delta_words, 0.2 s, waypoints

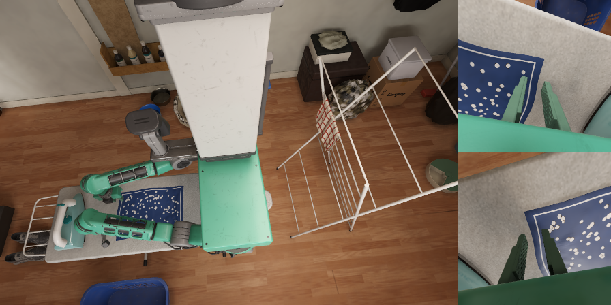R -617 1211 344, 0 100 -1, 99 0 13, 28. L -599 1209 189, 0 100 0, -99 0 -13, 28. Base. Camera 2108, -4 89 44, 100 4 0

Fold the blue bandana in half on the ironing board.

R down 14 tipaway 0 L right 1 down 15 tipaway 0 B500500500
